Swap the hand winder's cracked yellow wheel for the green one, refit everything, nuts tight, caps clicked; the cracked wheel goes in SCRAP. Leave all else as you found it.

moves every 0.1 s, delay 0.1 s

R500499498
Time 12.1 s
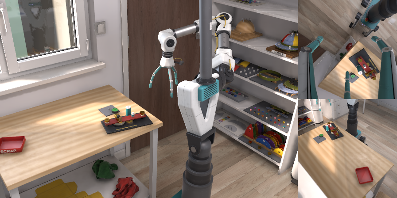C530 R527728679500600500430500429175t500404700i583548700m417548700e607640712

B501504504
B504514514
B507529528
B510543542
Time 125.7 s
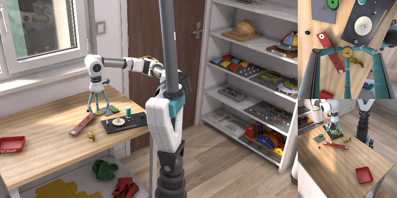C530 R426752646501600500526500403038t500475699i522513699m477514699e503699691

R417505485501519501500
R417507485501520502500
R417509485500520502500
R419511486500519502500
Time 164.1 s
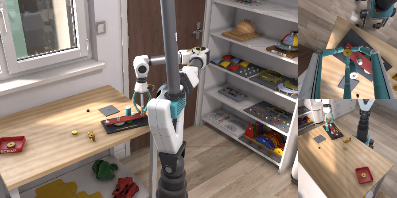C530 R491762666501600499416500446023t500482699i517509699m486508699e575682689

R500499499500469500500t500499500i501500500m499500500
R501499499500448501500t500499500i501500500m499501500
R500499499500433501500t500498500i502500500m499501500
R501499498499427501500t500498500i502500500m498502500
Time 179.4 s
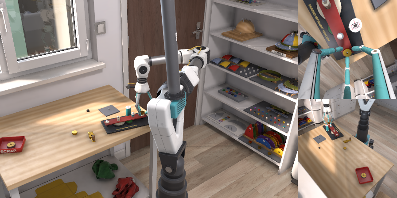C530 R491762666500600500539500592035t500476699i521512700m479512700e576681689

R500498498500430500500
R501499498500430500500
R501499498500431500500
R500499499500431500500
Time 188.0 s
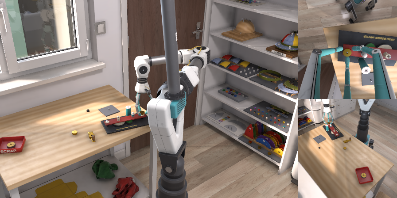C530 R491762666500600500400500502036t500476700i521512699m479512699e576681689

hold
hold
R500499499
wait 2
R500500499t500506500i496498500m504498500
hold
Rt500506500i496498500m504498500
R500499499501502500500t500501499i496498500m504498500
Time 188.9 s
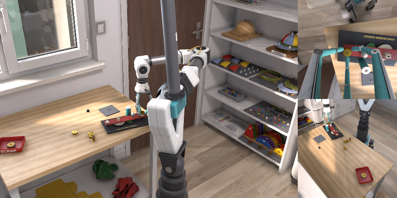C530 R491762666500600500400500502029t500480700i519510699m482510699e576681689

R500499499501503500500i496498500m501500500
R500499499500508500500t500502499i499500500m501499500
R500499499500528500500t500508499i494497498m506496498
R500499499500551500500t500512497i490494496m511493496
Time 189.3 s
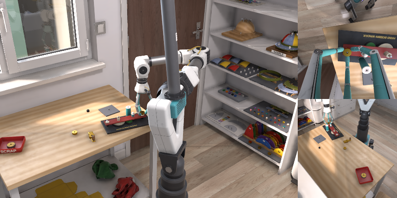C530 R491762666500600500400500506027t500480699i517509700m483510700e576681689

R500499498500567500500t500507498i493497497m506496497
R500499498500572501500t500508498i491496497m507495498
R499498499500573501500t500509498i490495497m509495497e504501499
R499498499500574500500t500510497i489494496m511494496
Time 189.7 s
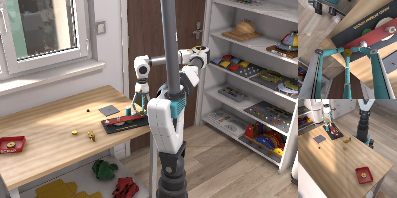C530 R491763666501600500427501568024t500482699i517509699m484509699e576681689

R499498499500574500500t500511497i488493496m512493496
R499499499500574500500t500513496i487492495m514493495
R500498499501574500500t500514496i486491495m515492495
R500498499501574500500
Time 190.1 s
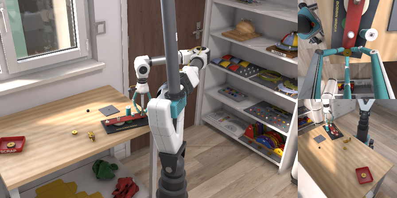C530 R491763666500600499507501600024t500482700i516509699m484509699e576682689

R499498500501574500500t500513496
R499498500500574500500
R500499500500574501500
R500499500501574500500
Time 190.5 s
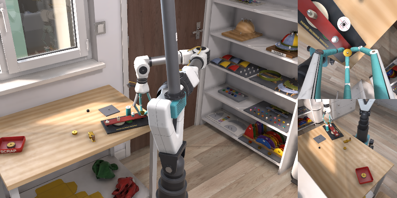C530 R491763666500600499582500558023t500483699i516509699m484509699e576682689

R500498500501574500500
R500498500500574500500
R501498500500574500500
R501499500500574500500i485490494m515491494
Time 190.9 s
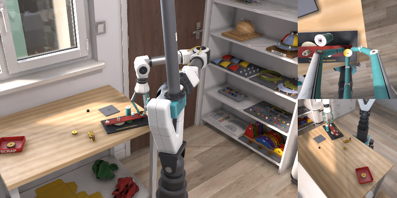C530 R491763666500600500596500473023t500483699i516510699m484509699e576681689

R501499499500574500500
R501498499500574500500
R501498499500574500500e501501499
R501498499500574499500
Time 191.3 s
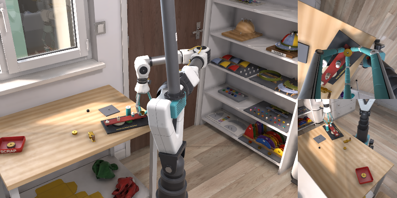C530 R491763666499600500539500408023t500483699i517509699m485510699e577681689

R501499498500574499500
R501499498500570500500t500512496i483493494m512489495
R501498498500550500500
R501498498500526500500i481495494m510488495
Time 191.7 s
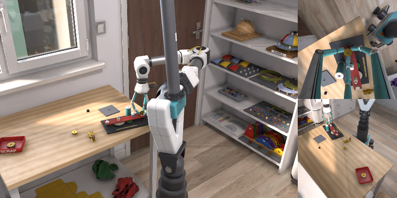C530 R491763666500600500454500411023t500483699i519507699m487511699e576682689

Ri480496493m510487495
hold
Ri480498495m510485495
R500498498500502500500i480499495m510484495
R500498498500511500500
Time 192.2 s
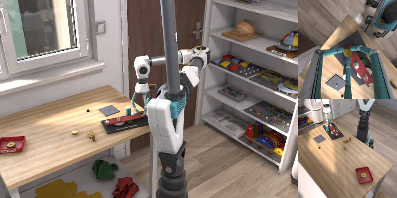C530 R491763666500600500435500424023t500483699i518506699m487512699e576682689

R500498498500521500500i480500494m510483495
R499499499500529500500
R499499499500530500500t501511497i479503494m509482494
R499499499500522501500
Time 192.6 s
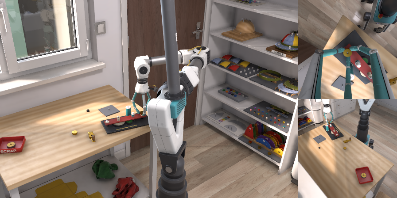C530 R491763666500600500422500437023t500483699i517505699m486512699e576682689

Rt501511497m509480494
hold
hold
hold
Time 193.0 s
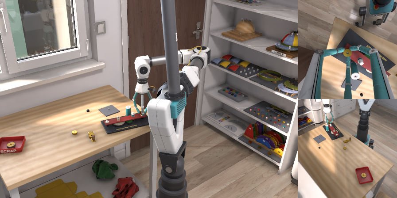C530 R491763666500600500412500453023t500483699i517504699m486512699e576681689

Rt500506499i491500498m505491498
Rt500501500i500500501m500500501
Rt500499500i501501500m499500500
R499498499t500499500m498501500
R500496498t500498499i500503499m498501499
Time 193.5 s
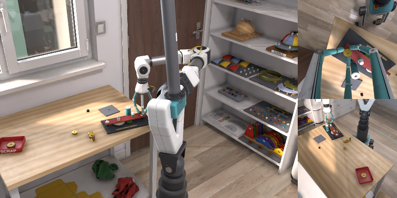C530 R491763666500600500412500453026t500481700i520503699m485513700e576681689

R500492498t500498500i501503500m497501500
R500488498t500491500i506508500m492503500
R498483498500498500500t500489500i508510500m490503500
R487475493500488499500t500492500i505508500m492502500
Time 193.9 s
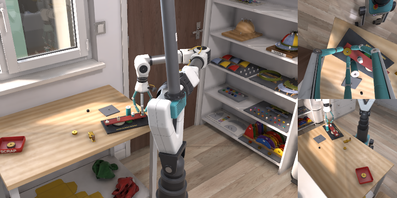C530 R491760666499600500411500453038t500475700i524509699m480515699e576681689

R473467488500475499500t500497500
R452468480500457500500e437534520
R436474473500443500500m499500500e415538520
R427486469501434500500e400536513
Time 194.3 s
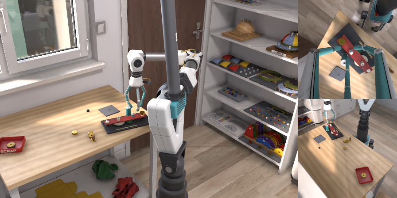C530 R480750662500600499433499426049t500469699i527515699m474516699e565688693

R424496467501431500500e401531504
R425505467501430500500e408521495
R425509467501430501500e418510490
R425511468501430501500e423506484
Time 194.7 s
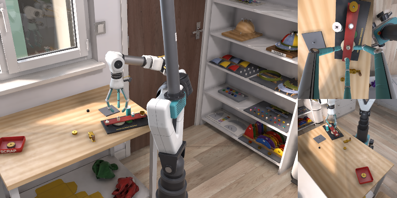C530 R453749651501600499509499400049t500469699i527515699m473516699e530699696

R425513468500430501500e427506479
R426517468500431501500e431508474
R426521468500431501500e436507471
R426525469500431502500
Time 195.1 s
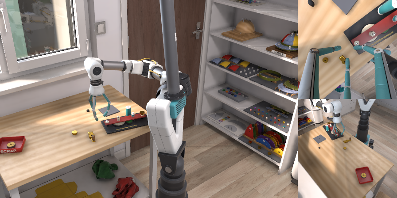C530 R427755641501600500580499441049t500469699i527515699m473516699e501701689

R428527470500433502500
R436529473500440502500
R449528478500451501500
R468519486500469502500
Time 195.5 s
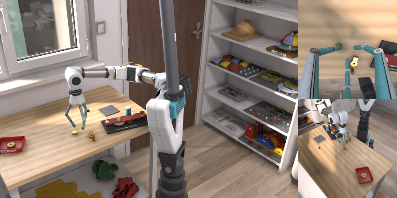C530 R402765631501600500599499514049t500469699i527515699m473516699e480703676

hold
R497502499500496502500
hold
hold
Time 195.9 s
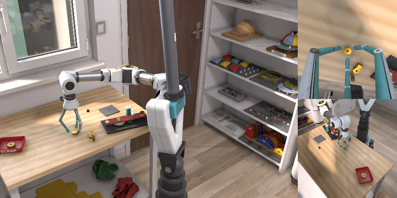C530 R396768629500600500594500533049t500469699i527515699m473516699e474704671

hold
hold
R501503498t500505500i496498500m504497500
R502507498
R502510498t500505500
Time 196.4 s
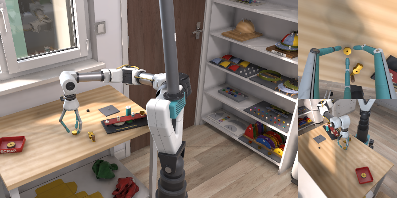C530 R396769629500600500594500533044t500472699i525514699m475514699e474704672

R501509498t500505500i496498500m504498500
R501506498t500505500m504498500
Rt500505500i497498500m504498500
Rt500505500i497498500m504498500
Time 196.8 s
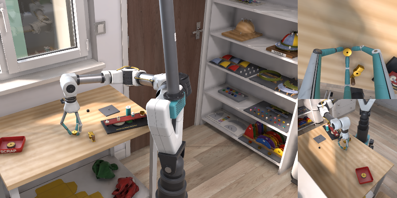C530 R397772628500600500594500533033t500478699i521512699m480512699e475706671

Rt500505500i497498500m504498500
Rt500505500i497498500m504498500
Rt500501500i497498500m504498500
Rt500503499i496498499m504497499
Rt500507497i491495497m509494496
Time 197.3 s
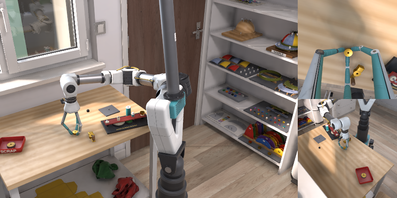C530 R397772628500600500594500533026t500483700i519511699m484510700e475706671

R500499499t500510496i488494496m512493495
Ri488493496
hold
Rt500508498
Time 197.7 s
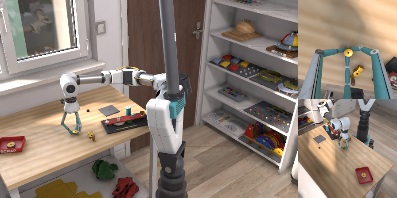C530 R397773628500600500594500533023t500484698i518511699m485509699e475706671

hold
Rm511494496
R501496499
R502492500500497500500
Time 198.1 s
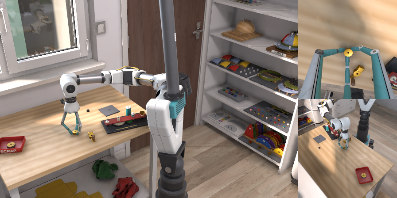C530 R397772628500600500594500533023t500484699i518510699m485509699e475706671

R510483503500482500500
R519476506500463500500
R528474509500448500500
R532477511500440500500
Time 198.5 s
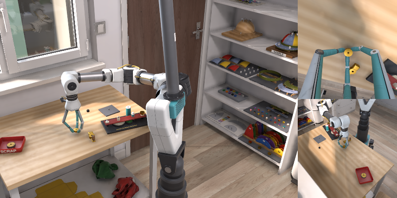C530 R399768630500600500587500550023t500484699i518510699m485509699e477704674

R534481512500437500500i488492496m511495496
R534483512500435499500
R534484512500435499500
R533485511500435500500
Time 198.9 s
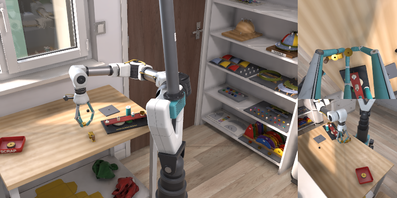C530 R411761634500600500530501595023t500484699i518510699m485509699e486699681

R533487511500435500500
R534488511501435500500
R534489511501435499500
R533490512501435499500
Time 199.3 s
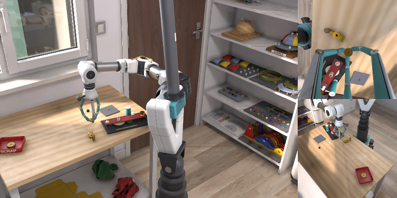C530 R422757638499600500454500589023t500484699i518510699m485509699e496696687

R533492512500435499500
R533495512500436500500
R532503511500440500500
R528511509500447500500
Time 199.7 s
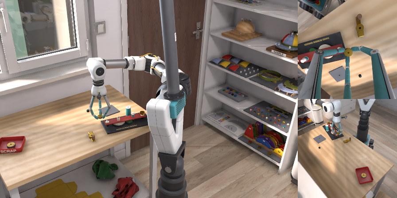C530 R434754643500600500405500530023t500484699i518510699m485509699e507695692

R519511505500464499500
Rt500507498i487493495
hold
hold
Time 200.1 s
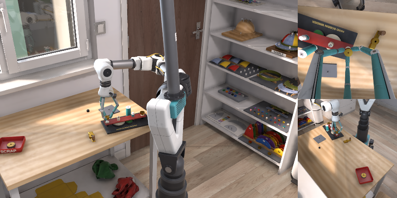C530 R442758646500600499402500481023t500484699i518510699m485509699e515695694

R500499499501500500500
hold
hold
R500501499499500500500t500509498i486492495m513495496
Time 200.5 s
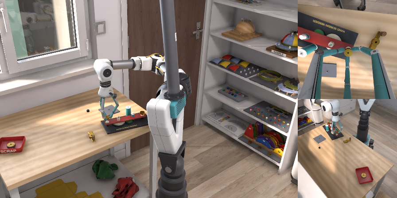C530 R442758646500600500402500481023t500484699i518510699m485509699e515695694

R500503499t500510497i484491494m515494495
R500507499498500500500
R501508499499502501500
R501507499500510501500m515493495
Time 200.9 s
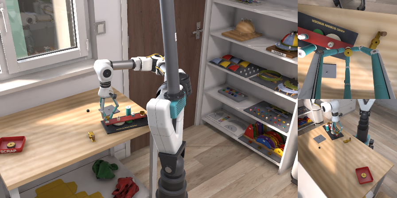C530 R441759646500600499402500481023t500484699i518510699m485509699e515696694

R501504498500523500500e504500501
R501501498500542500500e503499501
R500500497500559500500
R500500497500570500500
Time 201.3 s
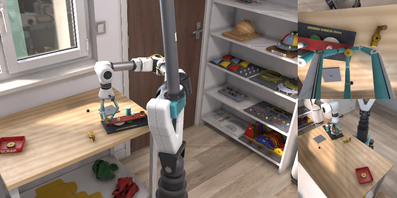C530 R441761645499600498400499505023t500484699i518509699m486509699e516696694

R500500496500574500500
R499499496500574500500
R499499497500574500500
R498500497500574500500e498501499
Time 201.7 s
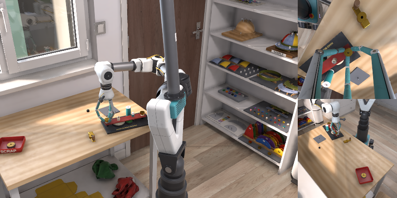C530 R442762645499600500438500578023t500484699i518509699m486509699e515698694

R498500497500575501500i483493494m514493495
R497499498501575501500
R497500498500575500500
R497500499500575500500
